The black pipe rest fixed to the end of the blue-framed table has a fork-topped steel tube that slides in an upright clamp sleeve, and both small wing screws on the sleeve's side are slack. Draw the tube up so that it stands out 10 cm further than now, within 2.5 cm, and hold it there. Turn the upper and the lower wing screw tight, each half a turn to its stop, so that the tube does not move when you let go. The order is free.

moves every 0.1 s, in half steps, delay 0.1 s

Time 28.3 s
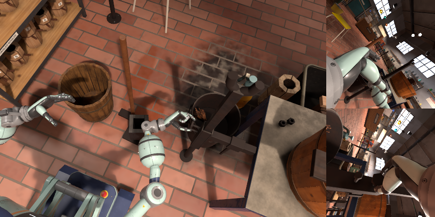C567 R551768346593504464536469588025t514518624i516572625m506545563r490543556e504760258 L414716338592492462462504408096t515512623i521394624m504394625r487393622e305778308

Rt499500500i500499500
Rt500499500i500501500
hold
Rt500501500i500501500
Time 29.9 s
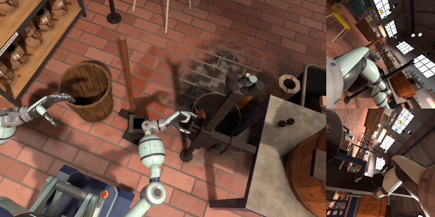C567 R551768346593504463536469588046t515505625i515588625m506544574r490540566e504760259 L414717338592492462462504408096t515512623i521394624m504394625r487393622e305778308

R490472502494500501500
R492454501489500500500
R493442499486500502500
R502438495482500503500
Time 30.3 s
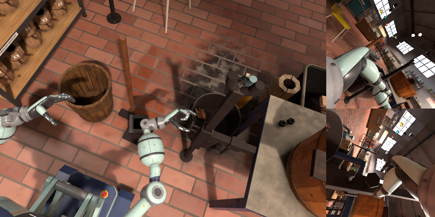C567 R549762347593502463536475590046t515505625i516589625m506544574r490540566e504758259 L414717338592492462462504408096t515512623i521394624m504394625r487393622e305778308

R512442488482500503500
R527452482482500503500e514470498
R542468476482500503500
R550482474484500503500
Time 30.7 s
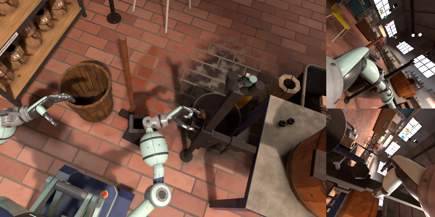C567 R553751344593499463537488592046t515505625i516589625m506544574r490540566e509752257 L414717338592492462462504408096t515512623i521394624m504394625r487393622e305778308

R548494475486500504500
R541496478488502503500
R532498482490500502500
R521498487494500501500
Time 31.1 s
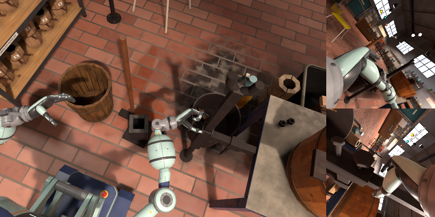C567 R563750340593497462538498593046t515505625i516589625m506544574r490540566e513749253 L414717338592492462462504408096t515512623i521394624m504394625r487393622e305778308

hold
hold
hold
hold
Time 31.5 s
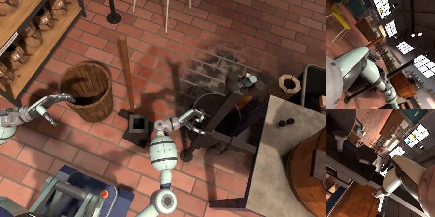C567 R565750339593496462538500593046t515505625i516589625m506544574r490540566e514749252 L414717338592492462462504408096t515512623i521394624m504394625r487393622e305778308

hold
R498496494
hold
hold
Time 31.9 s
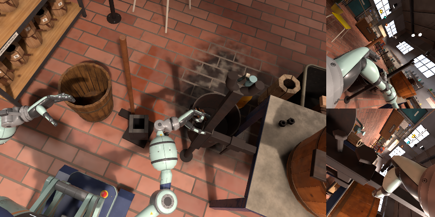C567 R565750339593496462538500593046t515505625i516589625m506544574r490540566e514749251 L414717338592492462462504408096t515512623i521394624m504394625r487393622e305778308

hold
Ri500497500
Rt500504500i500493500
hold
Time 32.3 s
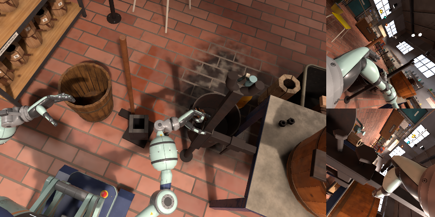C567 R565750339593496462538500593045t515505625i516587625m506544574r490540566e514749251 L414717338592492462462504408096t515512623i521394624m504394625r487393622e305778308

Ri500494500
Rt500503500i500494500
Rt500503500
Rt500503500i500495500
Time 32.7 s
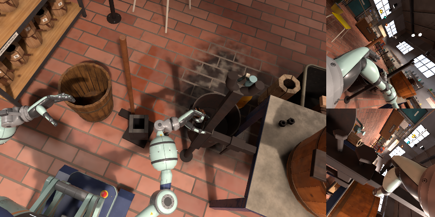C567 R565750339593496462538500593037t515510625i516579625m506544574r490540566e514749251 L414717338592492462462504408096t515512623i521394624m504394625r487393622e305778308

Rt500504500i500496500
Rt500504500i500496500
Rt500504500i500496500
Rt500504500i500501500
